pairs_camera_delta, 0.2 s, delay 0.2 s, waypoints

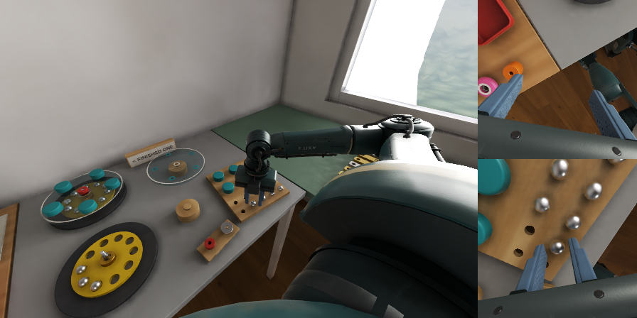R 47 131 567, -1 79 61, 97 14 -17, 30. L -358 263 157, 1 79 61, 100 3 -5, 88. Base. Head -41 38. Camera 489, 0 -79 -61

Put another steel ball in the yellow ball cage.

R: position x=+0 y=+6 z=+6 rotation rx=+0.6 ry=-0.4 rz=-0.4 | L: position x=+0 y=+0 z=-1 rotation rx=+0.1 ry=+0.2 rz=+0.1 | base forward=+0 left=+0 turn_left=+0.0
